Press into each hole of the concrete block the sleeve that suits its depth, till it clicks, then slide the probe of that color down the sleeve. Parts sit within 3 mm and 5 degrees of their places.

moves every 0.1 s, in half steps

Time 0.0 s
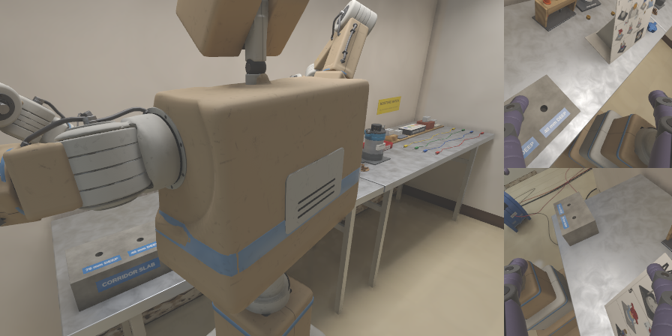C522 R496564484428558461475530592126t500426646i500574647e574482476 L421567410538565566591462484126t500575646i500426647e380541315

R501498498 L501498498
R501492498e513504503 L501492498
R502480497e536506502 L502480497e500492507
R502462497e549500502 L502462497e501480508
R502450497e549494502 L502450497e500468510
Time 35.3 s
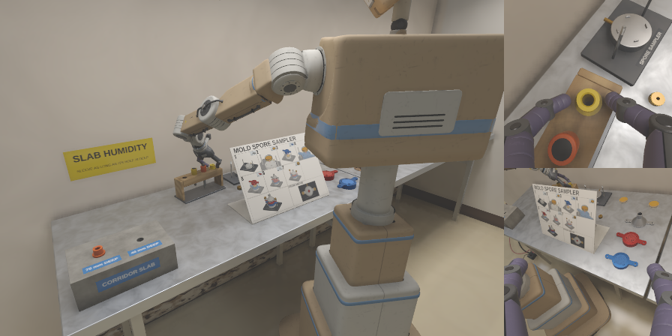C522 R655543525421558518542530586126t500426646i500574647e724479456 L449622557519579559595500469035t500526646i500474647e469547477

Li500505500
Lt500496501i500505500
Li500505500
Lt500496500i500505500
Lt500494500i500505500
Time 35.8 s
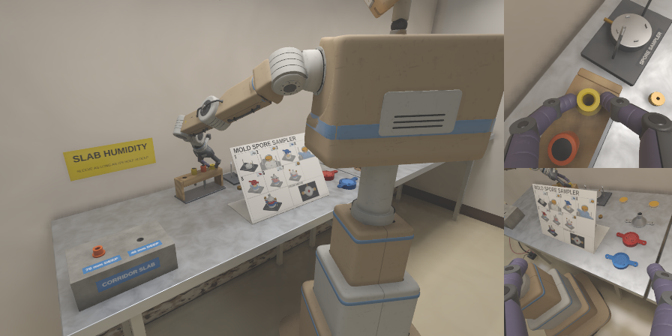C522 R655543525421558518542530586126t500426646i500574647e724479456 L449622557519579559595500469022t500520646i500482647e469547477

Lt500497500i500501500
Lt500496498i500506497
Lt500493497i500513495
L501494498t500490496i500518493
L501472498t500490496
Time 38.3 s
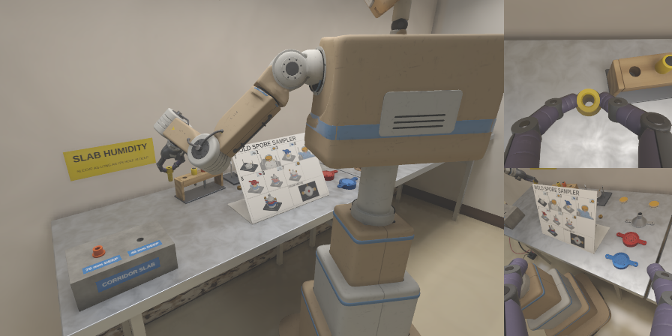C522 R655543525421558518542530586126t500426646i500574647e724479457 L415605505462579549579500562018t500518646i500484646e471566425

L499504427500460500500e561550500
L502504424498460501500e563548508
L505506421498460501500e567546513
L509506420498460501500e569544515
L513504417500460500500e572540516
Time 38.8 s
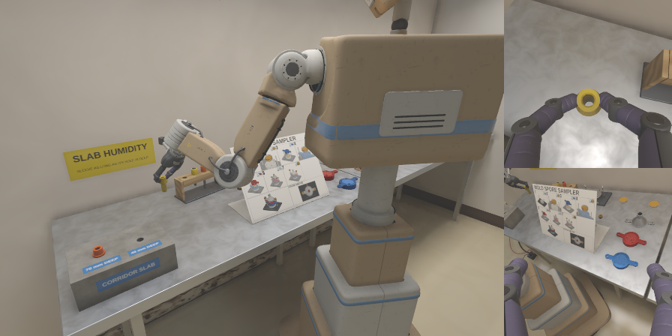C522 R655543525421558518542530586126t500426646i500574647e724479457 L415607483446578531549500587018t500518646i500484646e487578426

L514504416500460500500e572534512
L518506415498460501500e571526500
L518504415498460501500e565516480
L518504409500460500500e559508459
L518504401500460500500e554500442
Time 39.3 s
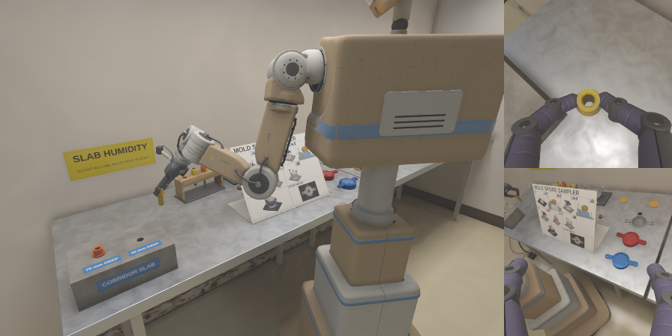C522 R655543525421558518542530586126t500426646i500574647e724479457 L419608460439579510516500599018t500518646i500484646e505584425

L518504394498460501500e549494435
L517504399498466501500e545492442
L515504410500472500500e541492456
L509500433501480502500e529492472
L506500452500488500500e518498484
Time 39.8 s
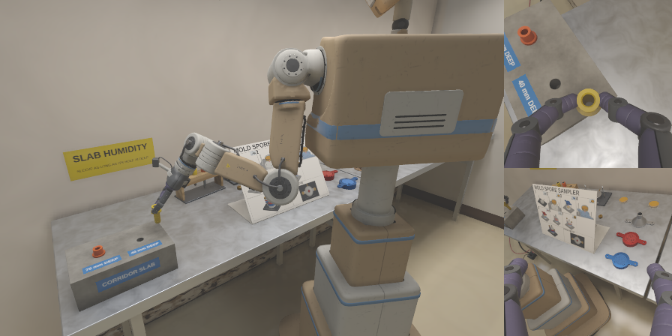C522 R655543524421558518542530586126t500426646i500574647e724479457 L423610437439579493488499599018t500518646i500484646e516583414

L503500474498494501500e508498491
L500498492e503498495
L499498498e499498496
Le499498498
hold
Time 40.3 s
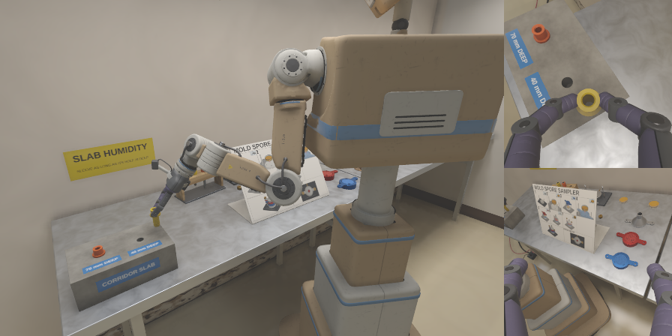C522 R655543525421558518542530586126t500426646i500574647e724479457 L424610434439579491486500599018t500518646i500484646e517583413

hold
hold
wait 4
L494500493
L490500486
L478500475
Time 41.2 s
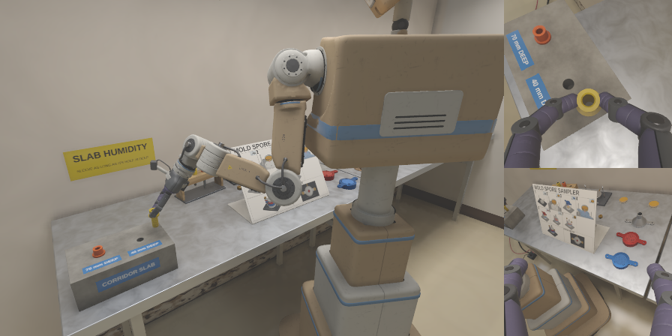C522 R655543524421558518542530586126t500426646i500574647e724479457 L423610433439578491486500599018t500518646i500484646e517583414

L468502464e484508536
L464506458499500498500e475504526
L466508458
L474510468
L484512482
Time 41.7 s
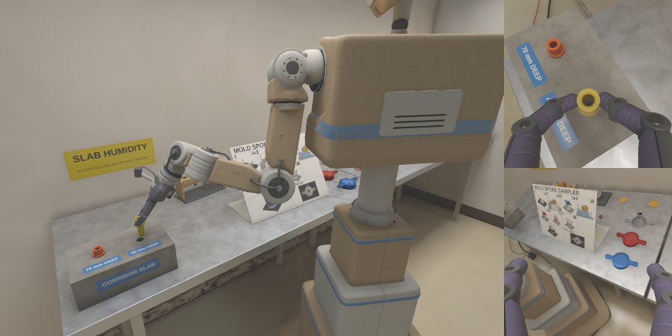C522 R655543525421558518542530586126t500426646i500574647e724479457 L415613424439579491486500599018t500518646i500484646e512584420

L493508490
L498502494
hold
hold
L500500500
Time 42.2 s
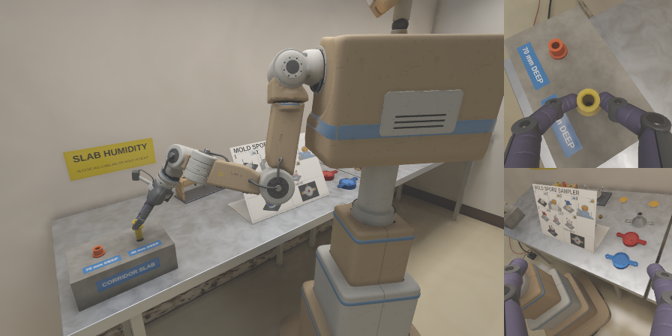C522 R655543524421558518542530586126t500426646i500574647e724479457 L414614423439579491486501599018t500518646i500484646e512584417

L502504499
L502508499
L499508498
L499510498
L499510498
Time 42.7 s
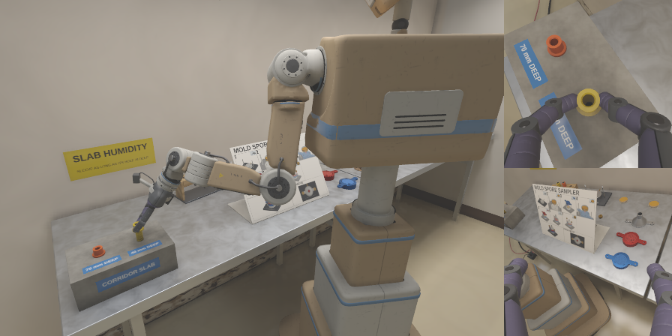C522 R655543524421558518542530586126t500426646i500574647e724479457 L414616423439579491486501599018t500518646i500484646e513583415

L500508500
L500502500
hold
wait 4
L498500501
hold
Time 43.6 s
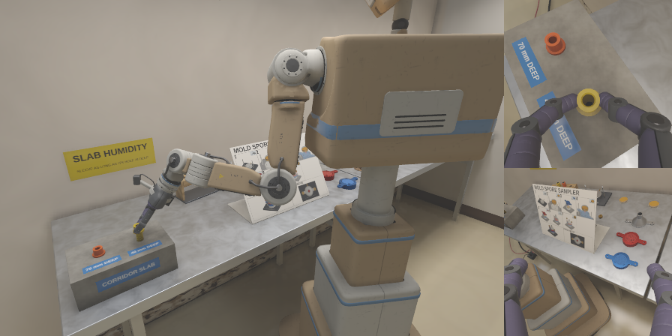C522 R655543524421558518542530586126t500426646i500574647e724479457 L414617423439579491486501599018t500518646i500484646e513582413

hold
L499498498
hold
L499506498
L499520498
L499530498
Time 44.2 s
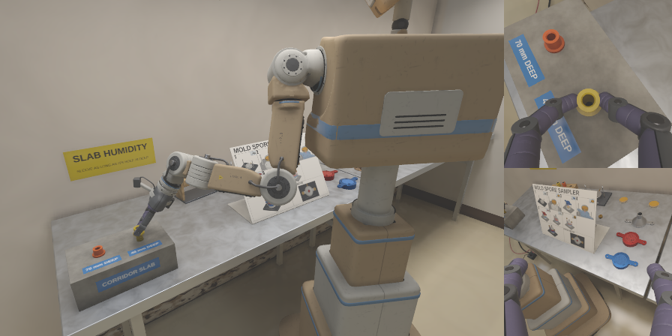C522 R655543524421558518542530586126t500426646i500574647e724479457 L414620423439579491486501599018t500518646i500484646e513582412

L499532498
L502530499e501490477
L504526499
L504524499
L506530500
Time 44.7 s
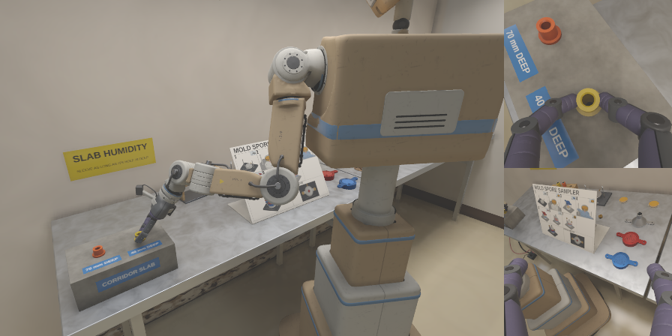C522 R656543524421558518542530586126t500426646i500574647e724479457 L414625423438578491486500599018t500518646i500483646e514580407

L508532500
hold
L506524498
L501512498
L499500498
